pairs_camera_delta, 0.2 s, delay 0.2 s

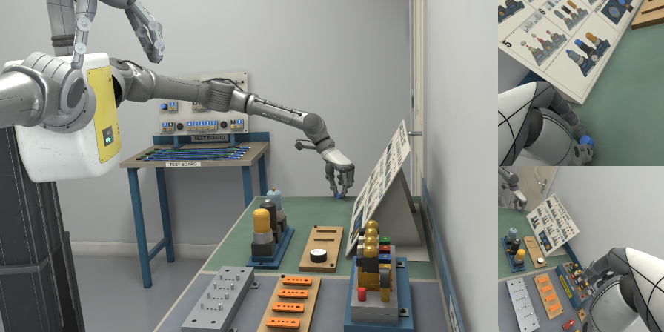R -214 -175 839, 8 97 24, 93 -16 33, 104, tips 9 -10 133, 25 112 135, 7 113 135, -11 113 131. L 296 89 1707, 8 97 24, -66 -13 74, 2, tips 16 -38 134, 18 -64 135, 7 -47 76, -11 -44 68. Base. Camera 535, -8 -97 -24

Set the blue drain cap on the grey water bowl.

R: position x=+0 y=+0 z=+0 thumb thumb_x=+0 thumb_y=+0 thumb_z=+0 index index_x=+0 index_y=+0 index_z=+0 ring ring_x=+0 ring_y=+0 ring_z=+0 | L: position x=-20 y=-51 z=-34 rotation rx=+0.3 ry=+2.2 rz=+0.6 grip=-1 thumb thumb_x=+2 thumb_y=-16 thumb_z=-5 index index_x=+2 index_y=+16 index_z=-6 middle middle_x=+0 middle_y=+0 middle_z=-5 ring ring_x=+0 ring_y=-1 ring_z=-4 | base forward=+0 left=+0 turn_left=+0.0
